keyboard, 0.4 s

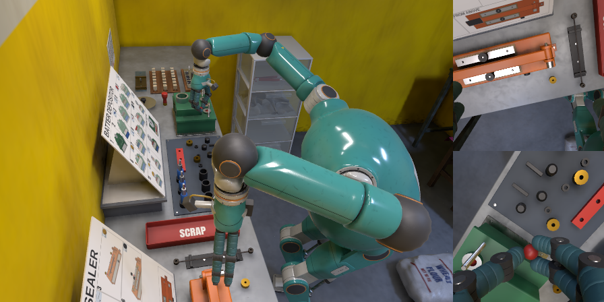R -58 689 1120, 1 100 0, -63 1 -78, 5, tips 0 -12 145, 12 12 147, -12 9 146. L 35 561 392, 0 100 0, 8 0 100, 126, tips 0 75 145, 12 -74 147, -12 -74 147. Base. Camera 862, 4 63 78, 100 -7 0

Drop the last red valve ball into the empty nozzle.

R> r10 w72 q29 x5
